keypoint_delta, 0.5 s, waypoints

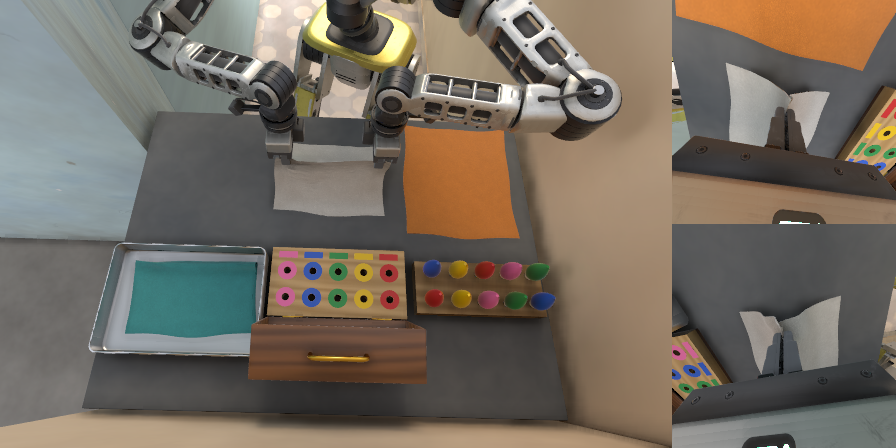R -94 692 433, 0 100 -6, 3 6 100, 2. L 112 691 426, -1 100 -6, -3 -6 -100, 2. Base. Camera 1561, 2 93 37, 100 -2 0

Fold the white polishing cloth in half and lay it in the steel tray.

R488438481500494473500499464 L489438481499494474499498465 B500500500
